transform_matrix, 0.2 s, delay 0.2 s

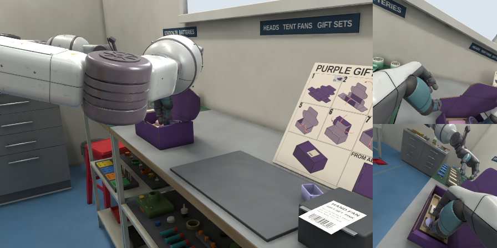R 730 -58 83, -7 1 -100, 0 100 1, 7, tips 21 38 153, 23 78 155, 9 54 93. L 810 200 184, 10 -81 -58, -99 -12 0, 30, tips 22 -33 153, 30 -83 155, 6 -83 154. Base. Camera 283 -1086 368, 44 86 -26, 88 -47 -6
right matrix: -0.997 0.004 -0.072 0.730 0.004 1.000 0.005 -0.058 0.072 0.005 -0.997 0.083; gripper: 0.007; thumb: 0.021 0.038 0.153; index: 0.023 0.078 0.155; middle: 0.009 0.054 0.093
left matrix: 0.072 -0.992 0.101 0.810 -0.574 -0.123 -0.809 0.200 0.816 0.000 -0.579 0.184; gripper: 0.030; thumb: 0.022 -0.033 0.153; index: 0.030 -0.083 0.155; middle: 0.006 -0.083 0.154
base: 0.000 0.000 0.000

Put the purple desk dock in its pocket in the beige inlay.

right matrix: -0.997 0.036 -0.070 0.723 0.035 0.999 0.007 -0.116 0.070 0.004 -0.998 0.113; gripper: 0.022; thumb: 0.021 0.029 0.153; index: 0.022 0.087 0.155
left matrix: 0.070 -0.992 0.102 0.809 -0.574 -0.124 -0.810 0.200 0.816 -0.001 -0.578 0.184; index: 0.030 -0.084 0.155; middle: 0.006 -0.083 0.155
